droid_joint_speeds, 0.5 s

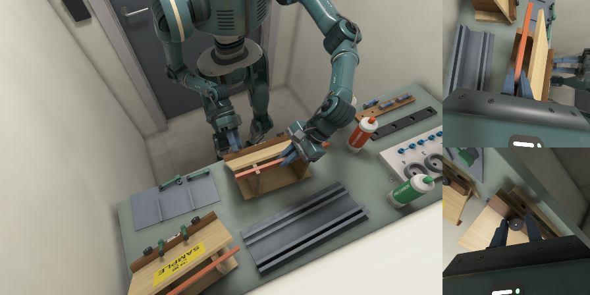R joints -20 6 -20 128 -24 -56 150, 407 -161 69, 81 -4 -58, -45 57 -68, 35. L joints 76 3 -70 48 -85 72 -54, 579 -84 194, -4 -58 -81, -100 6 1, 9. Torso joints 484. Base. Camera 839 -321 842, -51 12 -86, 38 92 -10

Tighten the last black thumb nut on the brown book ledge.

[0.24, 0.48, -0.34, 0.00, -0.04, -0.25, -0.74, 0.68, 0.00, 0.00, 0.00, 0.00, 0.00, 0.00, 0.00, 1.00, -0.002, 0.000, 0.000, 0.000]
